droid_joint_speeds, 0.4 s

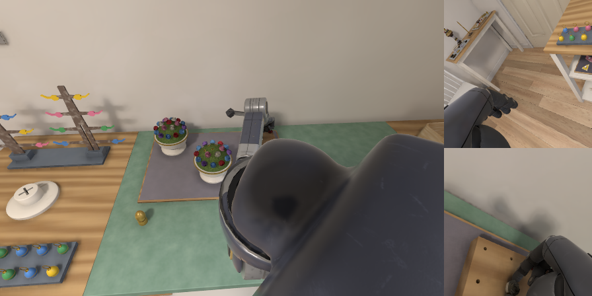R joints 58 44 15 62 -23 -69 3, 278 -759 50, -17 -4 -98, 22 -98 0, 9, tips 15 29 124, 15 62 125, 7 44 74, -10 40 66, -21 39 59. L joints 83 72 -46 100 73 -98 3, 422 442 294, 0 0 -100, -100 0 0, 96, tips 15 12 123, 21 -106 124, 4 -106 125, -13 -107 122, -28 -104 102. Torso joints 531. Base. Head -60 43. Camera 74 -72 638, 36 -63 -68, -87 -50 0

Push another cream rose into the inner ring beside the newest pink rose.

[0.00, 0.05, 0.00, 0.06, 0.00, -0.11, -0.04, 0.95, 0.000, 0.004, 0.000, -0.002, -0.003, 0.000, 0.000, 0.000, -0.002, 0.000, 0.003, -0.005, 0.000, 0.000, -0.003, 0.00, 0.00, 0.00, 0.00, 0.00, 0.00, 0.00, 0.00, 0.000, 0.000, 0.000, 0.000, 0.000, 0.000, 0.000, 0.000, 0.000, 0.000, 0.000, 0.000, 0.000, 0.000, 0.000, 0.000, 0.000, 0.000, 0.000, 0.00, 0.00]
